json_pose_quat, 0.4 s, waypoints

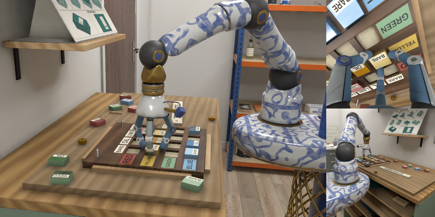R 473 387 53, -1 2 -100, 87 50 0, 42, tips 0 -30 146, 25 13 146, -25 15 147. Base. Camera 334 1241 418, 12 -95 -28, -99 -14 3
{"arm": {"position": [0.473, 0.387, 0.053], "rotation": [0.011, -0.501, -0.865, -0.006], "gripper": 0.042, "thumb": [0.000, -0.030, 0.146], "index": [0.025, 0.013, 0.146], "middle": [-0.025, 0.015, 0.147]}, "base": [0.000, 0.000, 0.000]}

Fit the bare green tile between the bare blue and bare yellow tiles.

{"arm": {"position": [0.472, 0.387, 0.069], "rotation": [0.011, -0.494, -0.869, -0.006], "gripper": 0.044, "thumb": [0.000, -0.031, 0.146], "index": [0.026, 0.014, 0.146], "middle": [-0.026, 0.015, 0.146]}}
